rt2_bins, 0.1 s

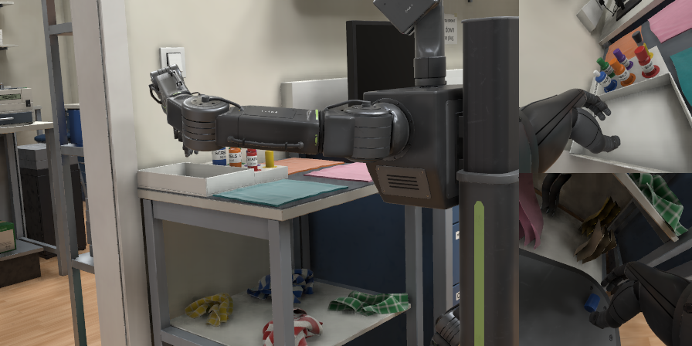R 153 -149 289, 0 0 -100, 90 -44 -1, 44, tips 12 11 104, 20 68 105, 5 68 105, -9 34 55, -18 33 50. L 618 187 898, 0 0 -100, -53 85 0, 35, tips 13 -15 104, 20 -63 105, 5 -63 105, -8 -34 55, -18 -33 50. Base. Camera -671 1260 1095, 69 -71 -15, -72 -69 -5

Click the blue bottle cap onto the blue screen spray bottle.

0 128 128 126 128 128 128 115 128 128 128 128 128 128 128 128 128 128 128 128 128 128 128 128 128 128 128 128 128 143 128 128 128 128 128 128 128 128 128 128 128 128 128 128 128 128 128 128
